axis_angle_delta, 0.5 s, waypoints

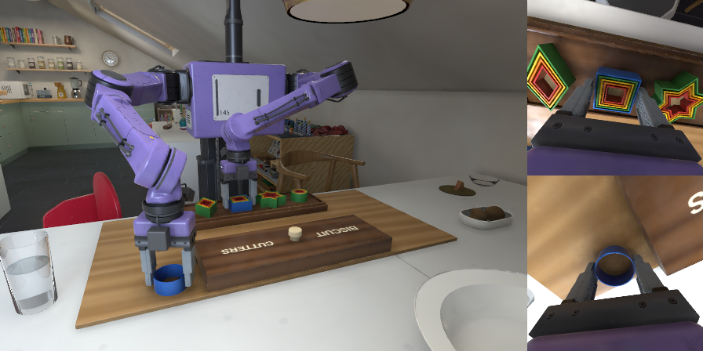R 628 -305 31, 0 0 -100, 39 92 0, 61. L 348 -82 49, 0 0 -100, 1 100 0, 70. Base. Camera 1150 -332 366, -89 36 -27, 37 93 1

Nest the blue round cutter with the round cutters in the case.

right position: -1.5 1.7 6.0; rotation: 0.26 -0.76 0.60 0.4; gripper: 5.8
left position: 0.4 0.9 6.0; rotation: 0.34 0.37 0.87 0.5
base: 0.0 0.0 -0.1
